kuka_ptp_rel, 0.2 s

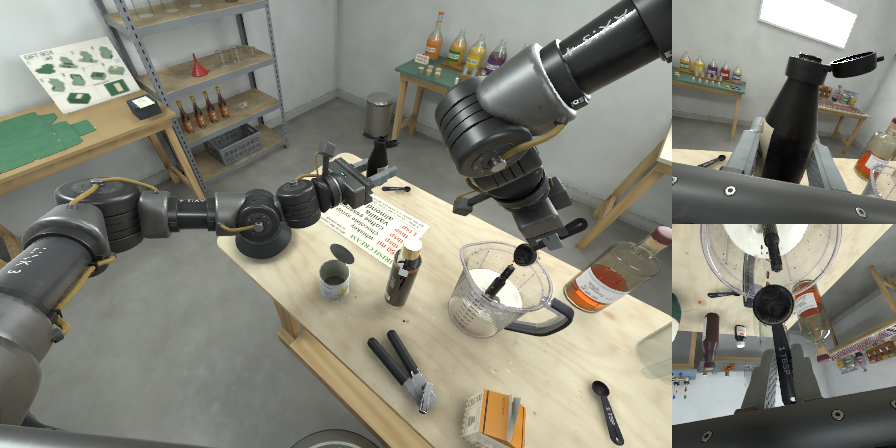R joints 130 3 -143 119 -77 21 -91, 457 -317 320, 0 -69 -72, 100 1 0, 17. L joints 71 25 -98 98 21 -20 -108, 644 -52 301, 63 -77 -2, -77 -63 4, 40. Torso joints 919. Base. Head 5 49. Camera 129 7 692, 66 6 -75, 9 -100 0

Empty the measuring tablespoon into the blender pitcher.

R: PTP_REL {A1 -2.51, A2 -7.80, A3 -2.89, A4 -2.09, A5 -2.40, A6 2.05, A7 1.74}
R: GRIP(13.0)
L: PTP_REL {A1 -0.28, A2 0.18, A3 -0.29, A4 -1.70, A5 1.27, A6 1.00, A7 -2.00}
L: GRIP(32.7)
SET_torso({t1 1.9})
